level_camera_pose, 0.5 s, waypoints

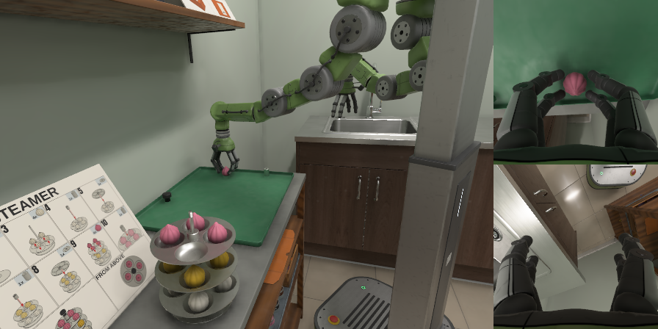R 465 278 1469, 0 100 0, -73 0 -68, 126, tips 18 -74 147, 18 74 147, -18 74 147, -18 -74 147. L -117 460 1241, 0 100 0, -91 0 41, 34, tips 19 25 147, 18 -25 146, -18 -25 147, -18 25 147. Base. Camera 490, -2 33 94, 100 5 0
R616570617500600500427500432126t500500500i500500500m500500500r500500500 L471615560500600500409500541034t500500500i500500500m500500500r500500500 B500500500

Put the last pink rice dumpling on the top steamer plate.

L471615560500600500409500541022t500491500i500508500m500508500r500492500
